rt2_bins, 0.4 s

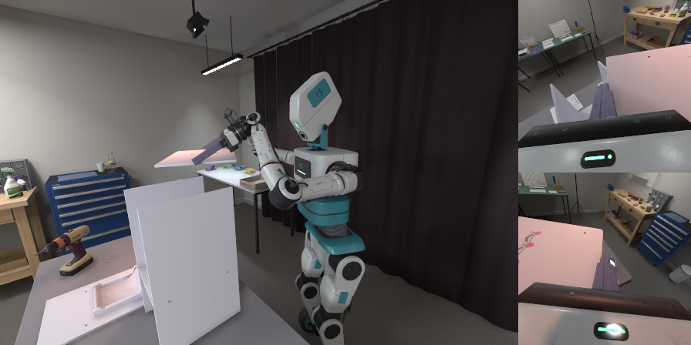R 609 -271 583, 86 -8 -50, -7 -100 4, 0. L 619 163 581, 87 3 -50, 2 -100 -3, 0. Base. Camera 533 972 703, -17 -96 -22, -98 18 -3

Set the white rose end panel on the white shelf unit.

0 128 128 128 128 128 128 255 128 128 128 128 128 128 255 131 128 132
